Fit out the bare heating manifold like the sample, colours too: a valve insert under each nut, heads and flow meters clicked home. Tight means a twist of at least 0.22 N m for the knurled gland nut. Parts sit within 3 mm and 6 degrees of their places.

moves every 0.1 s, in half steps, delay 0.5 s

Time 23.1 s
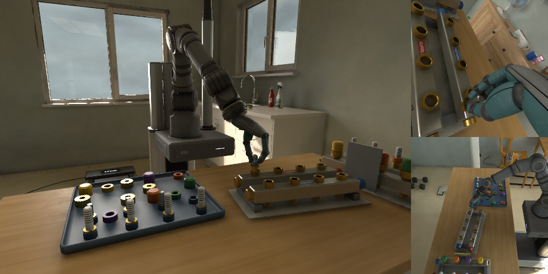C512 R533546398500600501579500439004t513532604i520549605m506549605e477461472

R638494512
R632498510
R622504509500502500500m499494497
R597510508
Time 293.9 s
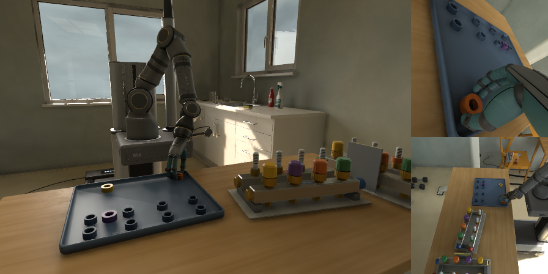C512 R477571435500600500457500410037t513515604i520564605m505564606e465458498

hold
Rt500504500i500496500m500495500
Rt500499500i500496500m500501500
Ri500500501m501500500
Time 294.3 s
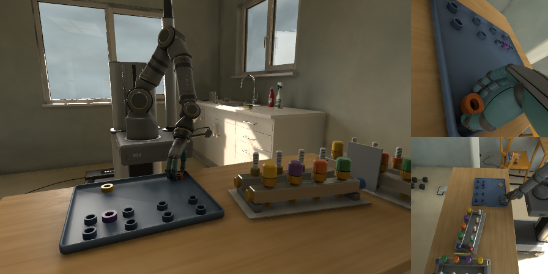C512 R477571435500600500457500410037t513515604i520564605m505564606e466459498

Rt500506499i500499500m500498499
Rt501512498i499497499m500495499
Rt501508499m500496499
Rt501508499i499496499m500496499
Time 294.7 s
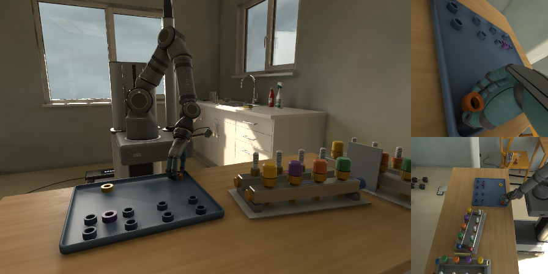C512 R477571435500600500457500410028t513518605i520559605m505559605e466459498

R500486498
R500456498t500510498i500494499m500494499
R500446498
R498456500
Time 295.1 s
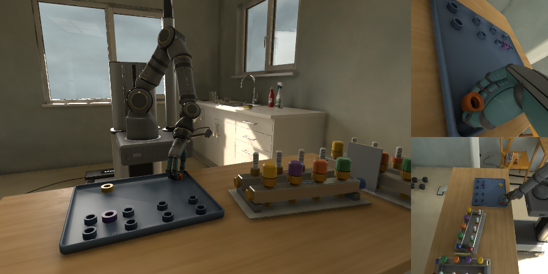C512 R477571435500600500457500410027t513520604i520559605m505559605e466459498

hold
hold
Rt501511498m500494498
hold
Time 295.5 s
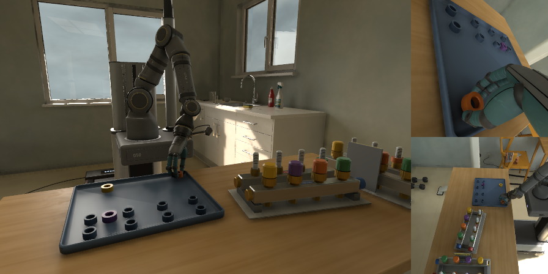C512 R477568435500600500457500410026t513519605i520558605m505559605e464458498

R502496496
R519478494500494500500t501512497
R541456490500488500500
R569438485500478500500
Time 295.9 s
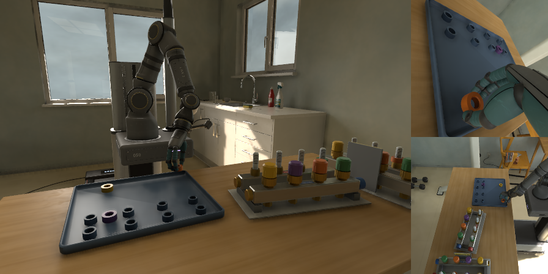C512 R477564435500600500457500409026t513519605i521558605m505558606e457454498

R592430480500472500500t501512497i499494498
R610432477500466500500
R620438474500462500500t501513497m500493497
R626446473500458500500
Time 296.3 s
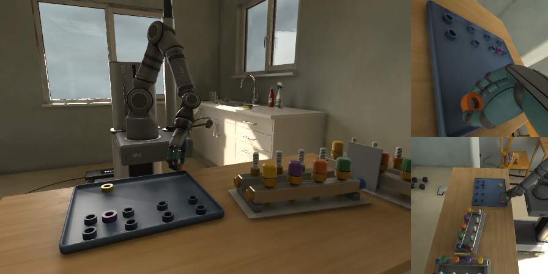C512 R479562435500600500459500409026t513520605i521558605m505558606e456454498

R628452473500458498500
R630458473500456498500
R630462473500454498500
R632466472500454498500
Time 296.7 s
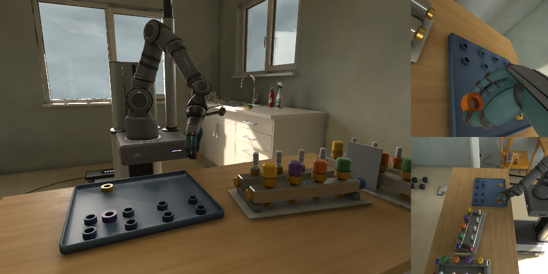C512 R493552432500600500473500404026t513520604i520558605m505558605e453453497

R634468470500454500500
R634472470500456500500
R634476470500456498500
R634482470500458498500
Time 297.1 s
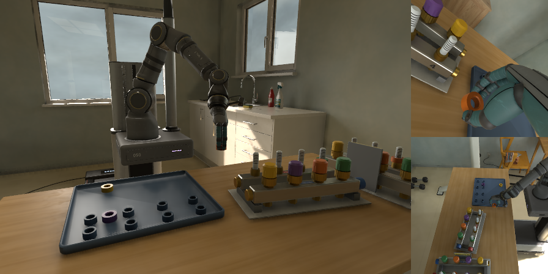C512 R514544428500600500496500400026t513520604i520558605m506558605e459455496

R634486472500460498500
R628494473500464498500
R618502474500468498500
R592514478500476498500
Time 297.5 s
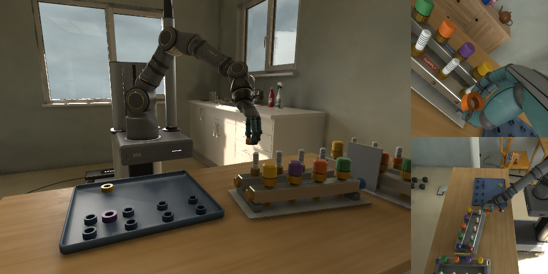C512 R538538423499600500524500403026t513520604i520558605m506558605e470463490

R563522484500482498500
R533520491
hold
hold
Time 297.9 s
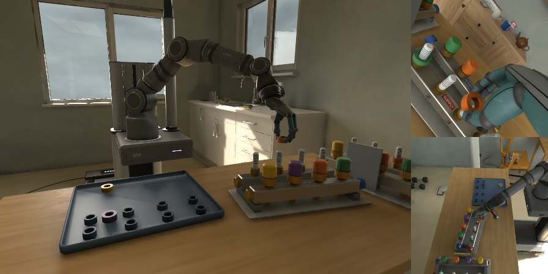C512 R560537419499600500544500410026t513520604i520558605m506558605e480474481

R500500500
hold
hold
R498504502
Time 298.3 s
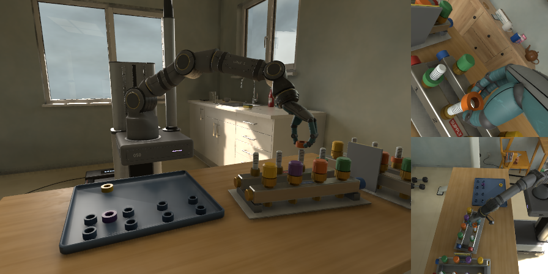C512 R568540417499600500551500414026t513520604i520558605m506558605e484482477

R496510502
R496516502
R496518500
R498524500
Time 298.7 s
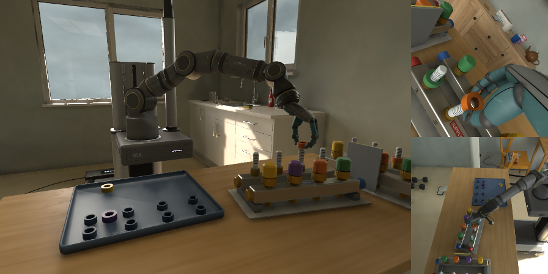C512 R568540417500600500551500414026t513520604i520558605m506558605e485483477

R498530500
R498534500
R498536498
R498536498
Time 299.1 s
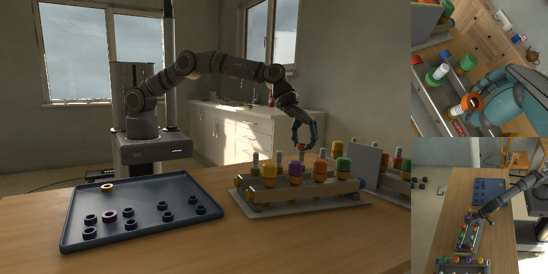C512 R568542417500600500551500414026t513520604i520558605m506558605e485483477

R498534498
R498528498
R498520498t502514496i499494499
R498512500
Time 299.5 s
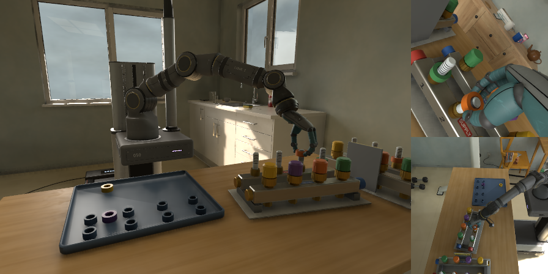C512 R568547417500600500551500414026t513520604i520558605m506558605e485484477

hold
hold
hold
hold
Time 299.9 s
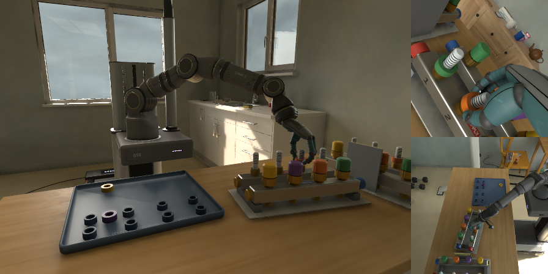C512 R568553417500600500551500414026t513520604i520558605m506558605e486486477

hold
R498500500
hold
hold
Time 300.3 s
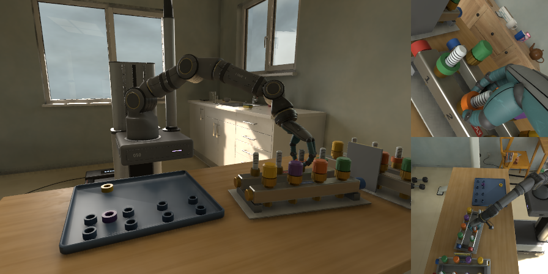C512 R568553417500600500551500414026t514520604i521558605m506558605e487486477

Rt500510498i499495499m499494498
R498498500t500503500i500498500m500498500
Rt500499500i500501500m500501500
R498494500t500499500
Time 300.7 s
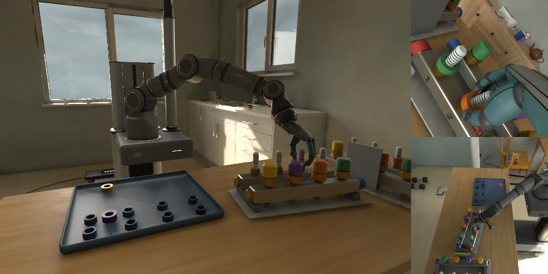C512 R568553417500600500551500414026t514520604i521559605m506558605e487486477

R498470498t500499500i500502500m500502500
R496438498t500498500i500503500m500502500
R489404495t500494500i500506500m500506500
R475390491t500491500i500508500m500509500
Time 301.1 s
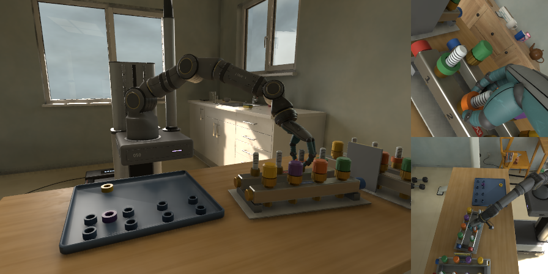C512 R568553417500600500551500414027t514519604i521559606m505559605e487486477

R443406478500498500500t499493500m500507500
R408432465i499504500
R381462458500496500500
R367478453500496500500
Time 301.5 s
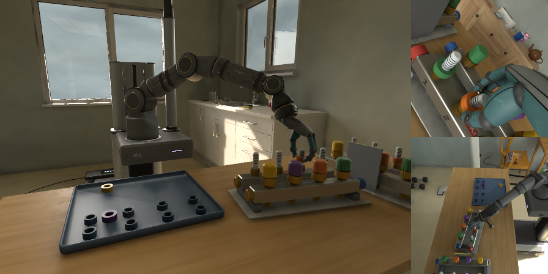C512 R568546417500600500551500414033t514517604i521563606m505562605e485483477

R364488452500496500500
R364494452500496500500
R364498452500496502500
R364502452500494502500
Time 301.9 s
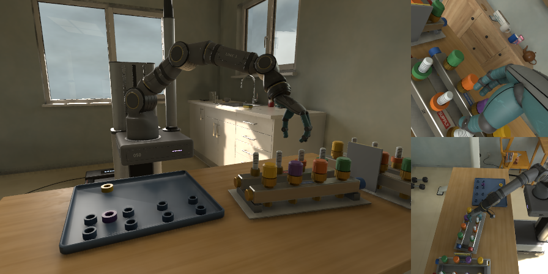C512 R556533413500600500552500415046t513510604i520569606m506569605e476472478

R364504450500494502500
R364508450502494500500
R364510450502494500500
R364514452500494500500
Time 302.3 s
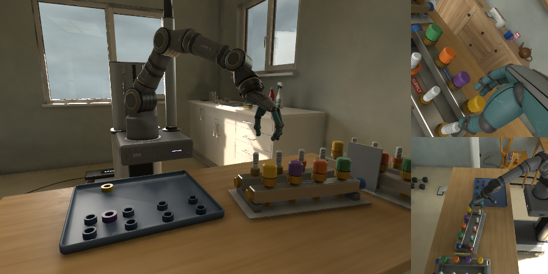C512 R535532405501600499554499416047t513510604i520569606m506569605e463462477

R366516451500494500500
R366520451500494500500
R366524451
R366528451500494502500
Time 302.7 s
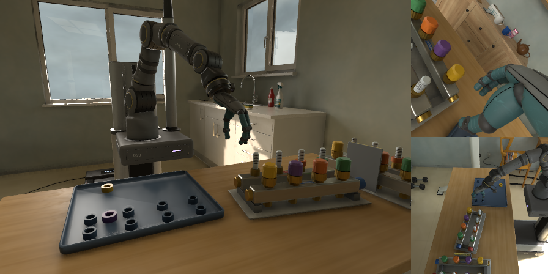C512 R516533399500600500557500418047t513510604i520569606m506569605e454458476

R368534451500494502500
R371540453500494500500
R373546453500494500500
R375554455
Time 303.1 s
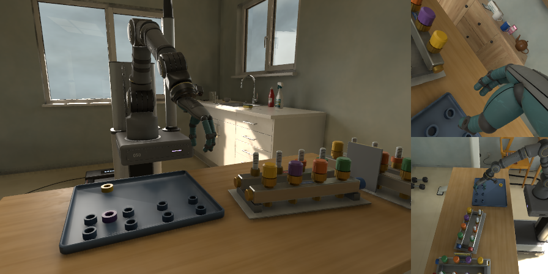C512 R494536391501600500559500419047t513510604i520569606m506569605e444456474

R381566456500494500500
R389576459
R406588465500496500500
R425594474498496500500
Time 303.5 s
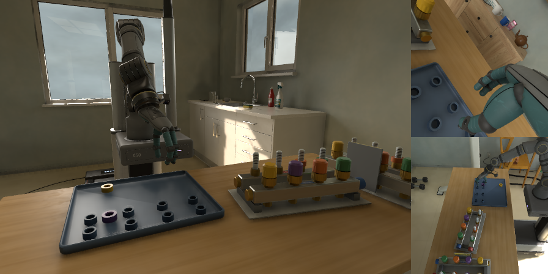C512 R471542382500600500562500422047t513510604i520569606m506569605e433459467

R450588483
R473572491
R487546495
hold
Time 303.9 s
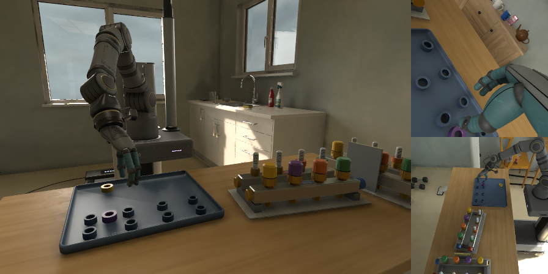C512 R453554376500600500564500423047t513510604i520569606m506569605e423465459

hold
hold
hold
hold
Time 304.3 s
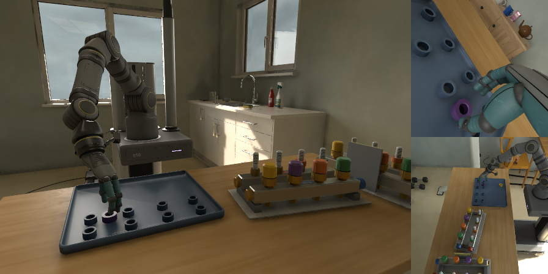C512 R446566373500600500565499424047t513510604i520569606m506569605e417472453

hold
R502498500
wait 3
R500516502t500504500i500497500m500497500
R502530502t500506500i500495500m500495500
R502530502m500495500
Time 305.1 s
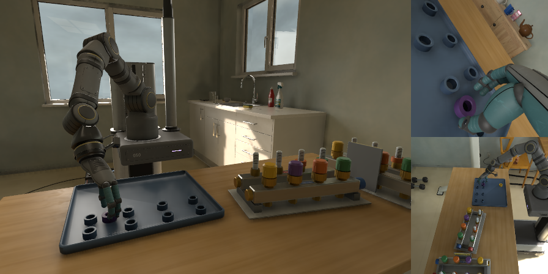C512 R446567373500600499565499424047t513510604i520569606m506569605e416473453

Rt500505500i500495500m500495500
Rt500504500i500495500m500495500
Rt500504500i500494500m500495500
R500500500t500504500i500494500m500495500
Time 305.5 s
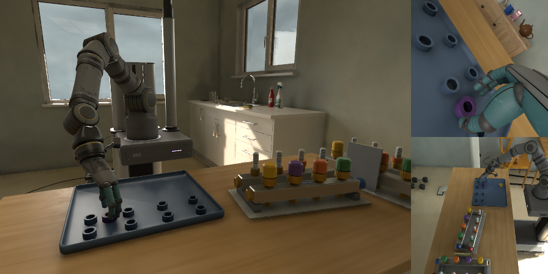C512 R446568373500600499565499424044t513511604i520568606m505568605e416473453

Rt500504500i500494500m500495500
Rt500499500i500494500m500499500
R500494500t500503499i500498499m500499499
R500470500t501509498i500497499m500497499
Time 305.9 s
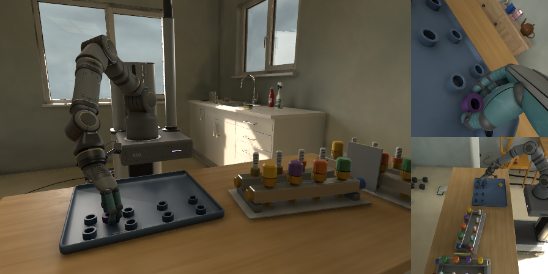C512 R446571374500600499565499424031t513517604i520561606m505561605e415475451

R500446500t501515497i499496498m500495498
R500448500t501510498i499496499m500496499
Rt501510499i499495499m500495499
R500488500502500500500t501510498
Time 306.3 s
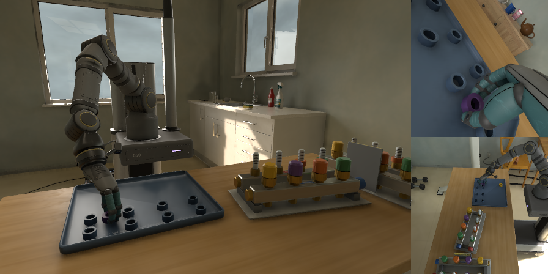C512 R446571374500600499565499424028t513517605i520556606m505558605e415475451

Rm500494498
hold
Ri499494499
R511488505t501511497
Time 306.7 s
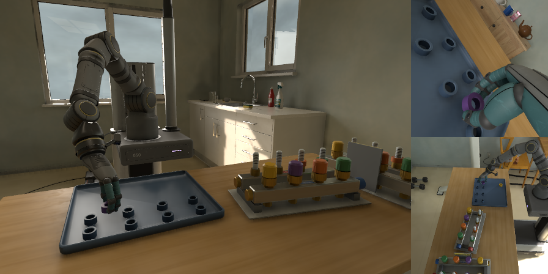C512 R447564374500600499565499424026t513519604i520557605m506558605e417471454

R531468511
R561448522500502500500t501512497
R590434533
R611434541500504500500m499494498
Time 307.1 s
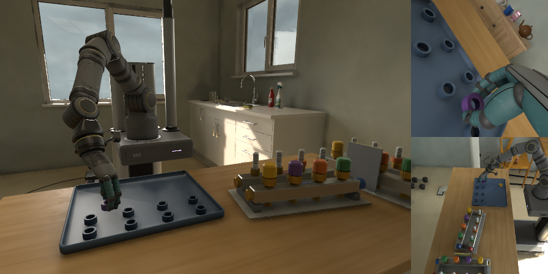C512 R446564374500600500565500424025t513519604i520557606m506558605e418471454

R623438546t501513497i499493498
R628446549500504500500m499493498
R632452551500504500500m500493498
R632456551500504500500
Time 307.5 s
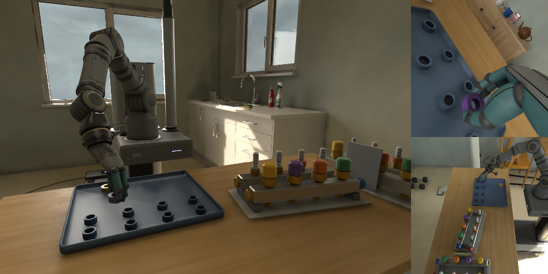C512 R454557376500600500565500424025t513519604i520557606m506558605e422466458

R634460551500504500500
R634464551500506500500
R636468550
R636470550500506500500
